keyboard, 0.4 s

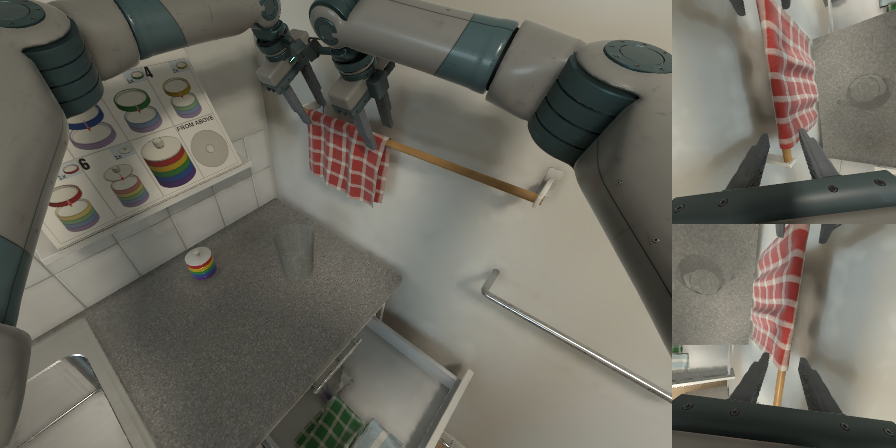R 93 289 609, 33 87 37, 58 -50 64, 51. L -57 294 745, 33 87 37, -58 50 -65, 51. Base. Head 10 42. Camera 1671, 0 67 74, 100 0 0

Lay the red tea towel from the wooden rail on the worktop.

R> d5 f11 w5 L> d6 f13 w6
